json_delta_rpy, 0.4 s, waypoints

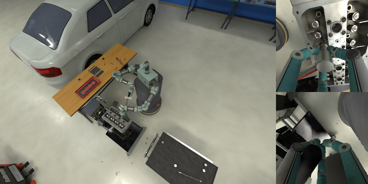R 337 -53 874, 20 -1 -98, -58 80 -13, 6, tips 0 -13 148, 9 5 147, -8 5 147. L 648 201 961, 18 3 -98, 79 59 17, 15, tips 0 21 146, 11 -6 145, -13 -5 146. Base. Camera 697 810 2515, -25 -43 -87, -78 62 -9

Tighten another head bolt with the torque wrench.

{"right": {"position": {"x": -8.2, "y": 8.4, "z": 0.5}, "rotation": {"roll": -0.5, "pitch": -0.4, "yaw": -0.6}, "grip": 0.00, "thumb": {"thumb_x": 0.0, "thumb_y": 17.5, "thumb_z": -7.8}, "index": {"index_x": 0.0, "index_y": 0.0, "index_z": -0.5}, "middle": {"middle_x": -0.3, "middle_y": -0.3, "middle_z": 0.2}}, "left": {"position": {"x": 0.4, "y": 0.1, "z": 0.5}, "rotation": {"roll": 0.2, "pitch": -0.1, "yaw": -0.4}, "grip": 0.18, "thumb": {"thumb_x": 1.0, "thumb_y": -34.7, "thumb_z": -22.9}, "index": {"index_x": -29.0, "index_y": 28.0, "index_z": -32.0}, "middle": {"middle_x": 25.2, "middle_y": 18.9, "middle_z": -21.0}}, "base": {"forward": 0.0, "left": 0.1, "turn_left": 0.0}}
